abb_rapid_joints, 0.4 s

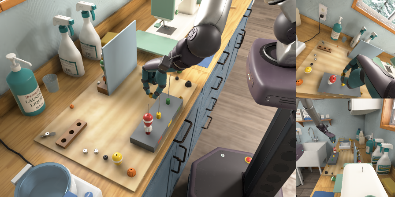R joints 6 37 61 118 94 -63 -43, 446 232 1087, 9 15 -98, 87 -50 0, 3, tips 15 34 124, 16 59 125, 7 44 67, -10 41 59, -22 41 54. Torso joints 814. Base. Camera 338 780 1608, 15 -70 -70, -98 -22 0
MoveAbsJ [6.4,36.9,61.0,117.8,94.0,-63.5,-43.2], vmax, fine, tool0;
g_MoveTo 3.0;
Set_thumb [14.8,33.6,124.1];
Set_index [15.7,59.4,125.4];
Set_middle [6.8,43.9,67.0];
Set_ring [-10.3,40.7,59.4];
Set_little [-21.7,40.5,54.0];
Set_torso [814.4];
Set_base [0.0,0.0,0.0];

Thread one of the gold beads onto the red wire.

MoveAbsJ [4.1,38.6,60.1,116.0,93.7,-64.6,-42.9], vmax, fine, tool0;
g_MoveTo 0.0;
Set_thumb [15.6,38.9,122.9];
Set_index [16.5,54.1,124.3];
Set_middle [6.7,43.8,66.8];
Set_ring [-10.5,40.9,59.1];
Set_little [-21.0,40.2,54.3];
Set_base [-0.1,0.1,0.0];
